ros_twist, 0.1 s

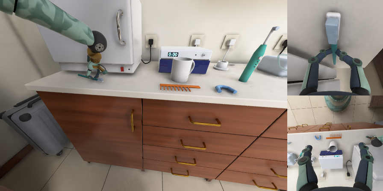R 351 -66 1187, 0 0 -100, 0 100 0, 83, tips 0 -50 96, 0 49 97. L 516 299 810, 20 45 -87, -91 40 0, 3, tips 0 5 95, 0 -9 96. Camera 125 12 979, 84 11 -53, 13 -99 0

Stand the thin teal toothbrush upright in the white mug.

right_twist: {linear: {x: 0.000, y: 0.000, z: 0.000}, angular: {x: 0.00, y: 0.00, z: 0.00}}
right_gripper: {position: 0.083}
right_thumb: {thumb_x: 0.000, thumb_y: 0.000, thumb_z: 0.000}
right_index: {index_x: 0.000, index_y: 0.000, index_z: 0.000}
left_twist: {linear: {x: 0.000, y: 0.000, z: 0.000}, angular: {x: 0.00, y: 0.00, z: 0.00}}
left_gripper: {position: 0.000}
left_thumb: {thumb_x: 0.000, thumb_y: 0.061, thumb_z: 0.061}
left_index: {index_x: 0.000, index_y: -0.069, index_z: 0.100}
